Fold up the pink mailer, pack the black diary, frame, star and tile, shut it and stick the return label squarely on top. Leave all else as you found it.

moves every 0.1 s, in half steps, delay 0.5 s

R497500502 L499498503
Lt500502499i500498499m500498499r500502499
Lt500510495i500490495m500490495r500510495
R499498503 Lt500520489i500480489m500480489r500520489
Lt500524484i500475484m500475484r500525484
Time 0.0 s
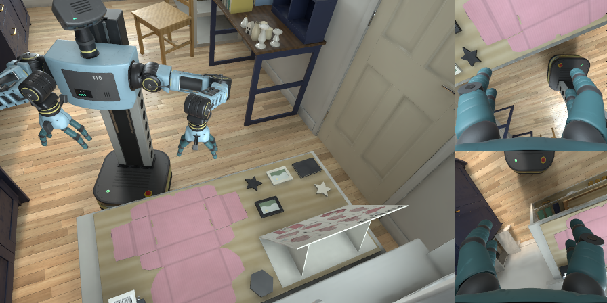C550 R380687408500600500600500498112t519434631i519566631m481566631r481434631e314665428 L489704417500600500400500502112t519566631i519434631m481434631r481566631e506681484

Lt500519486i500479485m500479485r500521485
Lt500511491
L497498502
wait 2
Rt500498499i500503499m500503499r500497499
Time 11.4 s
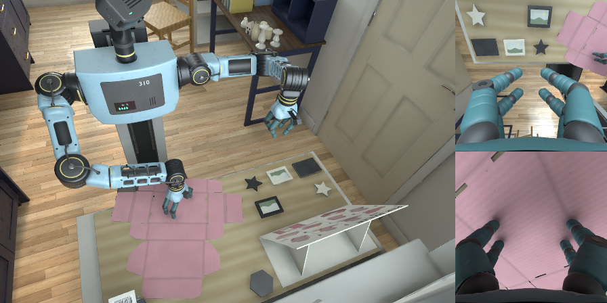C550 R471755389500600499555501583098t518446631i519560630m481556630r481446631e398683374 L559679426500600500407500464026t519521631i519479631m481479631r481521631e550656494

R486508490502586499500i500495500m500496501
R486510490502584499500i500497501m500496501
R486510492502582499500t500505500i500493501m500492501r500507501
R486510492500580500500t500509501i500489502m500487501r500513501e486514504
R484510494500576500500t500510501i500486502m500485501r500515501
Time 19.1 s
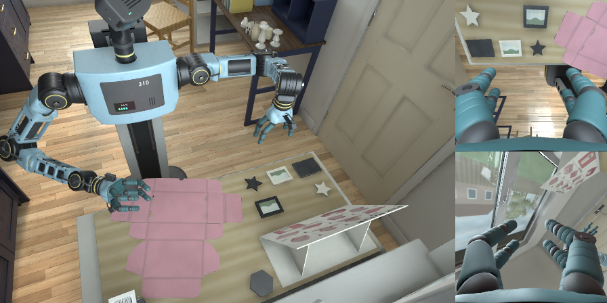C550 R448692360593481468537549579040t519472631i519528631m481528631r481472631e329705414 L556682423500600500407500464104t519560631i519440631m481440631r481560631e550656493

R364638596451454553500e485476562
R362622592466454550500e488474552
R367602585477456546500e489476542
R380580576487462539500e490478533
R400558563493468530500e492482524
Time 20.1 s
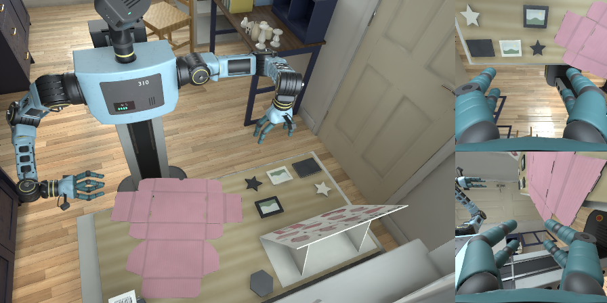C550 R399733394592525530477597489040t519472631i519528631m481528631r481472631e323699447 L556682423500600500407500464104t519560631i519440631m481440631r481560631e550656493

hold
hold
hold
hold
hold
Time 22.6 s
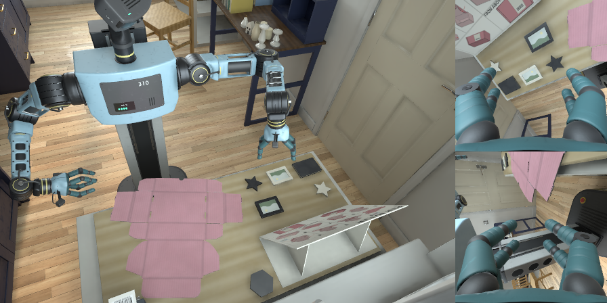C550 R387740401583537541466593484040t519472631i519528631m481528631r481472631e322698449 L561696410522596486406525524104t519560631i519440631m481440631r481560631e550656493

L369552446496674412500
R499498503 L339524437474672410500e499508503
L324470413440652424500e501526490
L317414396413628453500e507528470
L312386406408614478500e508530450
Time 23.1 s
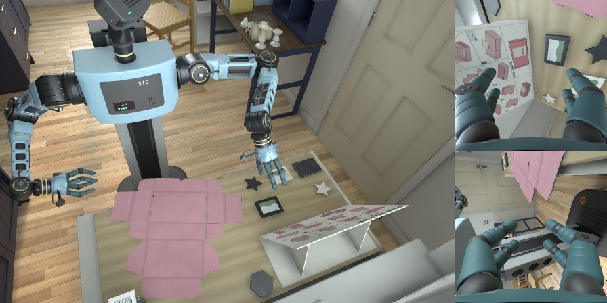C550 R387740401583537541466593484040t519472631i519528631m481528631r481472631e322697449 L555709393534582455489551585104t519560631i519440631m481440631r481560631e550658492

L303392440420616489500e506532435
L297428487442620487500e504534431
L315478530468618475500e500534433
L344526557487614461500e497530428
L382574572503606446500e494526428
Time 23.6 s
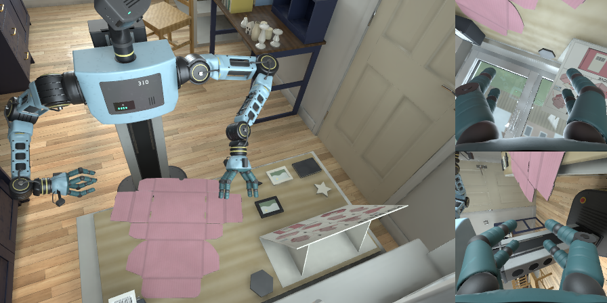C550 R387740402583537541466593484040t519472631i519528631m481528631r481472631e322697449 L523709374500550413591535520104t519560631i519440631m481440631r481560631e550663491

L428608577515594431500e494514428
L475626575521582418500e494504431
L521628567522570408500e492498436
L559618552520558402500e492492439
L589600536518546401500e491492444
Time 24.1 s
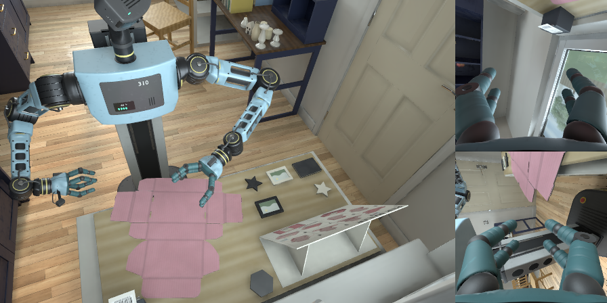C550 R387740402583537541466593484040t519472631i519528631m481528631r481472631e322697449 L481696371431521430573515433104t519560631i519440631m481440631r481560631e551669477

L606578521515534405500e491488449
L610554508512524411500
L604530500509516421500
L594514495506512435500
L577504494504508447500
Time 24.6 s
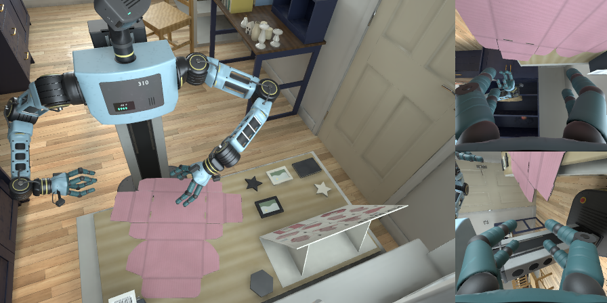C550 R387740402583537541466593484040t519472631i519528631m481528631r481472631e322697449 L474719386427565478528499404104t519560631i519440631m481440631r481560631e550671464

L556498495503504460500
L533496496
L515498498500500488500
hold
hold
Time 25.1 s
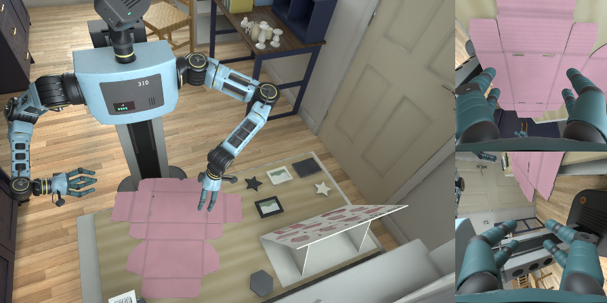C550 R387740402583537541466593484040t519472631i519528631m481528631r481472631e322697449 L499734390482598498504499400104t519560631i519440631m481440631r481560631e548668455

hold
L499516503
L501534502499500498500
L501558502
L502572499
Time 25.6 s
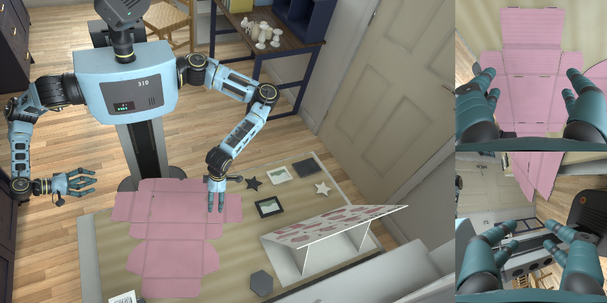C550 R387740402583537541466593484040t519472631i519528631m481528631r481472631e322697449 L507734389499600500502500400104t519560631i519440631m481440631r481560631e548667453

L502582499
L501582502
L501566502499500498500
L500546504
L499524503
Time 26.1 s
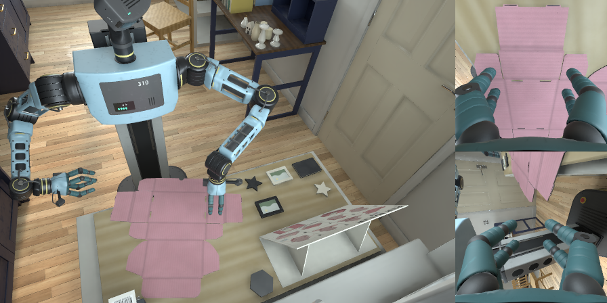C550 R387740402583537541466593484040t519472631i519528631m481528631r481472631e322697449 L507739389500600500502500400104t519560631i519440631m481440631r481560631e547669452

L498510504
L497510514
L493510526500504500500
L488510522500516500500
L484510508500532500500
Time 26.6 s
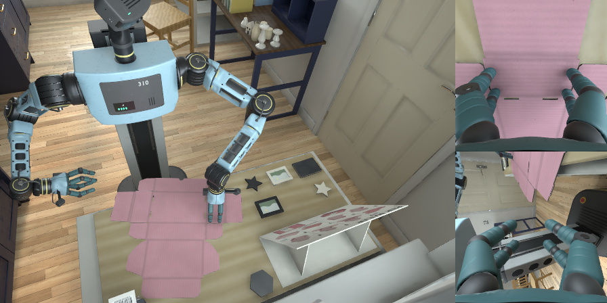C550 R387740402583537541466593484040t519472631i519528631m481528631r481472631e322697449 L508755389501600500502500400104t519560631i519440631m481440631r481560631e545675450

L482510479500546500500t500498500r500498501
L479510452500558500500
L473508432500564500500
L469508425502564499500r500498501
L464508425502562499500m500502501
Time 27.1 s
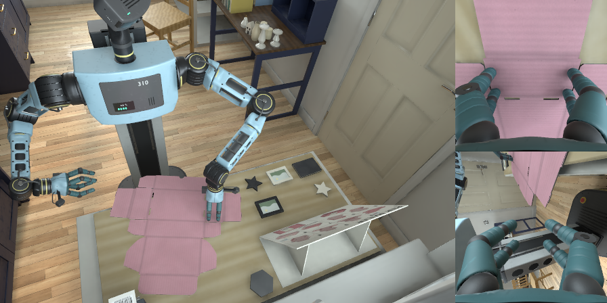C550 R387740401583537541467593484040t519472631i519528631m481528631r481472631e322697449 L507755390501600500500500400105t519561631i519440631m481440631r481561631e545675451

L461510428502562499500
R500500500 L457510432502562499500i500503501m500503501r500497501
L451510434502562499500
L446510437502562499500t499500500m500504501
L446510444501560497500i500504502
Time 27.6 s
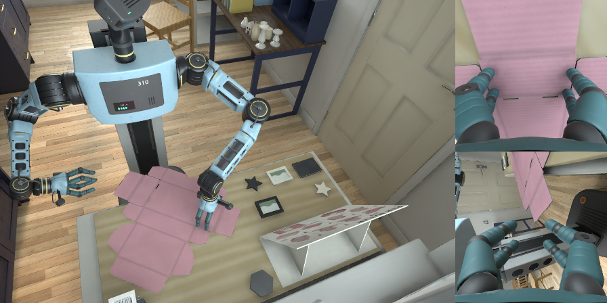C550 R387740402583537541466593484040t519472631i519528631m481528631r481472631e322697449 L501755379500600500456500410106t519560631i519438630m481438630r481561631e540676442

L459510462501542497500m500505502
Li500505502
Lt500501501m500505502
L497510499i500506501r500499501
Lt500502500
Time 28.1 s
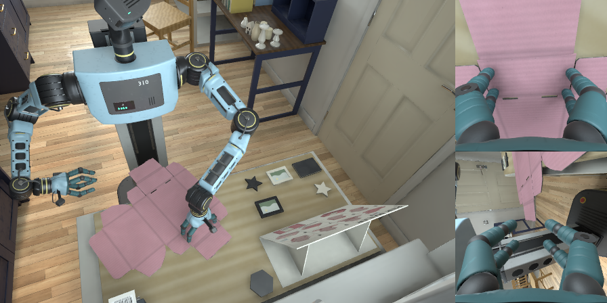C550 R387740402583537541466593484040t519472631i519528631m481528631r481472631e322697449 L492755364500600500421500439105t519559631i519438630m481438631r481560631e530677429

Li500506501m500505501
L493512497502508499500m500505501
L484512489502518499500
L470512483501530497500t500503499m500505501
L459514476501540497500r500499500
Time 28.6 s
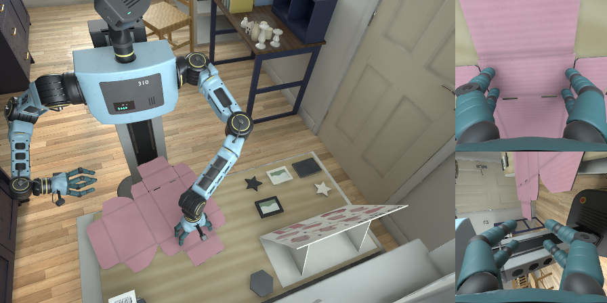C550 R387740402583537541466593484040t519472631i519528631m481528631r481472631e322697449 L488755361500600500413500450103t518559632i519440631m481439631r481559631e524677424

L445514473501550497500
L434514471502560499500i500503501r500499500
L426514473502566499500
L421514479500570500500t500503499i500503501
L418514486500572500500i500503501r500500501
L416514492500572500500t500504499
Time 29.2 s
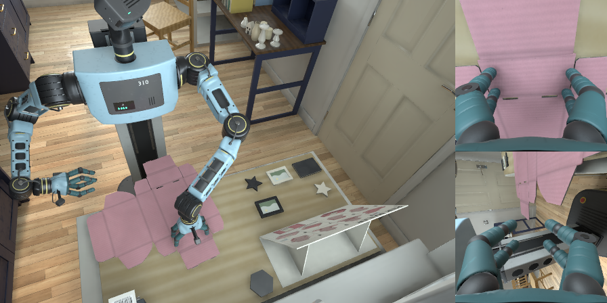C550 R387740402583537541466593484040t519472631i519528631m481528631r481472631e322697449 L484755358500600500407500463102t518559631i519441631m481440631r481560631e520677421

L417514500500572500500i500503501
L420514508500572500500
L420514520500570500500i500502501m500503501
L419514525500568500500
L422514531500564500500t501503499
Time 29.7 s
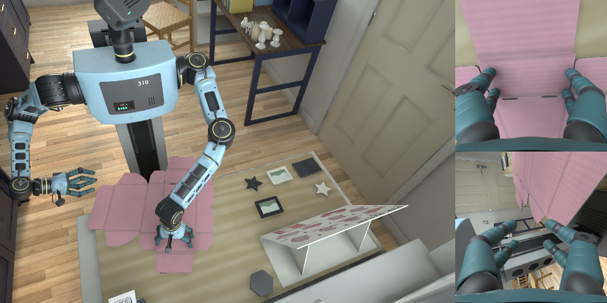C550 R387740402583537541466593484040t519472631i519528631m481528631r481472631e322697449 L470755352500600500401500510103t518559631i519440631m481440631r481560631e508678414

L424514534500560500500r500497500
L424514537501556502500i500501500m500501500
L423514542503554501500t500503499
L424514544503554501500i500501500r500496501
L425514546502554499500m500501501
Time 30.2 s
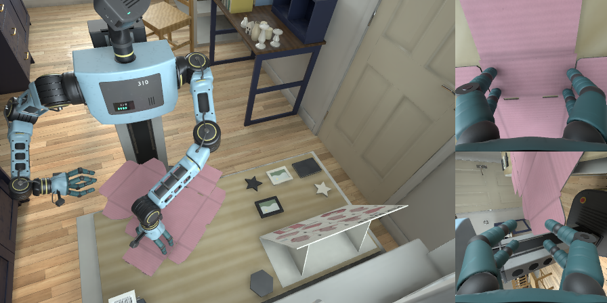C550 R386740402583537541466593484040t519472631i519528631m481528631r481472631e322697449 L452755353501600500419501559103t518561631i519442632m481442631r481562631e497678411

L432514543500548500500r500496502
L447514536500538500500t500504499m500501501
L465508527501524502500m500501501
L480498517i500501501
L493480507500500500500t500489500i500513500m500512500r500487500
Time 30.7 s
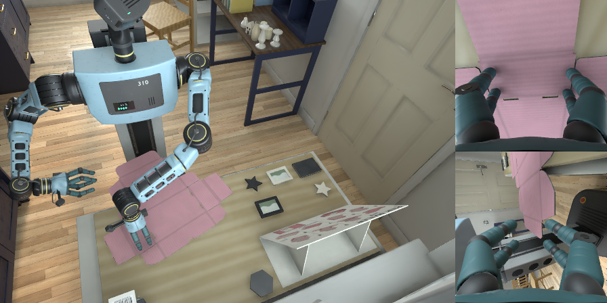C550 R387740402583537541466593484040t519472631i519528631m481528631r481472631e322697449 L436755360501600500451501587103t519559631i519440631m481441631r481561630e489678410

L501458497500486500500t500488500r500499500
L513438494500458500500t500488500r500502499
L527428494500424500500t500488500i500511500m500510500
L542428499500398500500t500490500i500511500m500511500
L553432504500386500500t500488500i500519500m500518500r500478502
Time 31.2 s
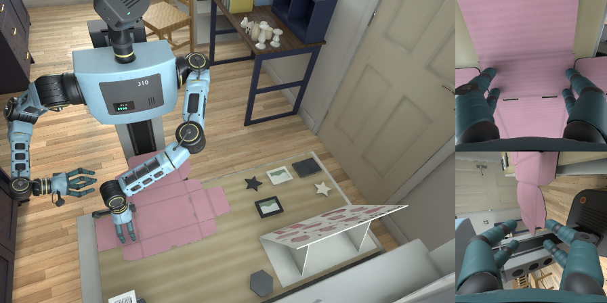C550 R387740402583537541466593484040t519472631i519528631m481528631r481472631e322697449 L425755366501600500474500597103t518559631i519440631m481440631r481561631e484678410

L556440510500388500500t500496500i500503500m500503500r500495500
L554448511500398500500i500501500m500502500r500489500
L541464509500422500500r500493499
L525480506502456499500r500491499
Lt500498500i500504500m500504500r500498500
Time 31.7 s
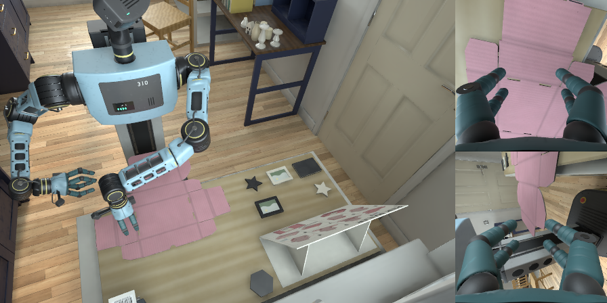C550 R386740402583537541467593484040t519472631i519528631m481528631r481472631e322697450 L429743365501600500440500580069t518542631i519457631m481456632r481559631e490673409

Lt500486498i500521496m500521496r500483499
Lt500501500i500499500m500499500r500495500
hold
Lt500508501m500489501r500503500
hold
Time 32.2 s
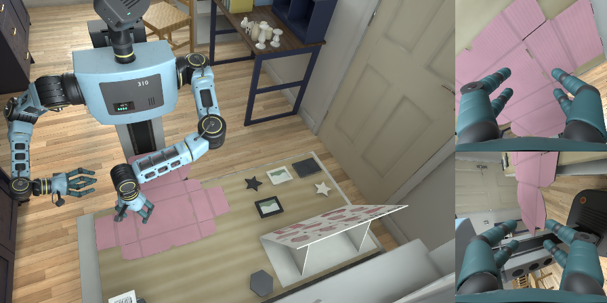C550 R387740402583537541467593484040t519472631i519528631m481528631r481472631e322697450 L438734367500600500404500527059t518538631i519463631m481462632r481546632e501669410

L502500503
L505500504
hold
hold
hold
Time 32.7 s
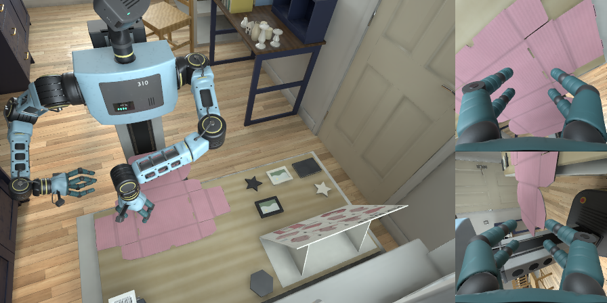C550 R387740401583537541466593484040t519472631i519528631m481528631r481472631e322697449 L439733367501600501403500524057t518537631i519464631m481464631r481537631e501669410

hold
R503522505t500505500i500495500m500495500r500505500 L511500498500476500500t500488500i500512500m500512500r500488500
R508546509 L522500493498450501500
R519572514498502501500t500502500i500499500m500499500r500501500 L536498486497418499500t500488500i500512500m500512500r500488500
R532582520t500506499i500491498m500491498r500510498 L546498483499398498500t500498499i500502499m500503499r500498499
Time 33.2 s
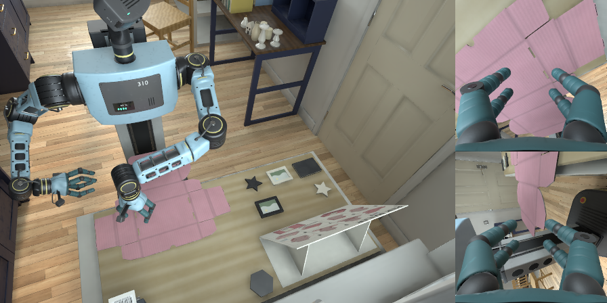C550 R387740401583537541466593484040t519472631i519528631m481528631r481472631e322697449 L439733367501600501403500524060t518538631i519462631m481462631r481538631e502669410

R553574528498502501500t500500501i500499500m500499500r500501500 L549498481500388500500t500491498i500512497m500513497r500487497
R575556533498502501500t500506499i500491498m500491498r500509498 L552500481500384500500t500495500i500505500m500505500r500494500
R592532536t500499501i500502501m500502501r500497501e537528517 L551498479498382501500t500491498i500514497m500514497r500486497
R596516536498502501500t500499500 L554500480500382500500t500500501i500501501m500500501r500500501
R581504531 L551500479500382500500i500499501
